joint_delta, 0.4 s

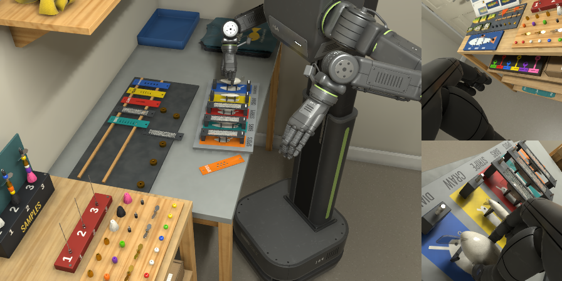R joints -60 17 29 124 70 -65 -85, 126 -316 874, -3 -6 -100, 53 85 -7, 17, tips 12 18 104, 12 57 106, 6 38 53, -9 36 47, -18 35 43. L joints 117 104 -102 136 -109 77 -137, 380 390 1207, 0 0 -100, -99 -17 0, 81, tips 13 10 103, 18 -89 104, 3 -90 105, -11 -90 102, -24 -88 86. Torso joints 875. Base. Camera 958 1016 1963, -35 -65 -67, -87 49 -2

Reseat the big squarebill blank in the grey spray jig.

R518499480464492516481485t501513497i502486496m500500500r500500500l500500500 B500500500
